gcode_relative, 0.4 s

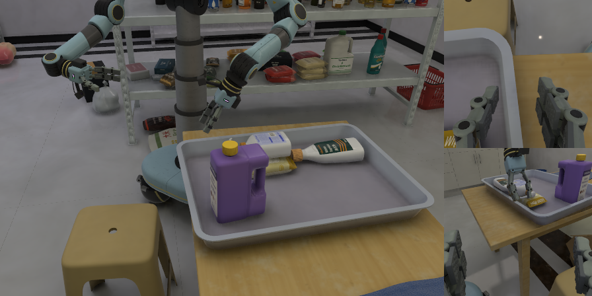R 436 -2 821, -25 96 -16, 97 25 0, 104. L 362 353 726, 31 -40 -86, -79 -61 0, 43. Camera 1231 1006 1311, -70 -48 -52, -56 83 0

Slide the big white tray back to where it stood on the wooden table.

T1 G91 G1 X0.1 Y0.0 Z0.0
T2 G91 G1 X-84.5 Y38.6 Z4.4 A11.1 B9.3 C2.2 S15.2
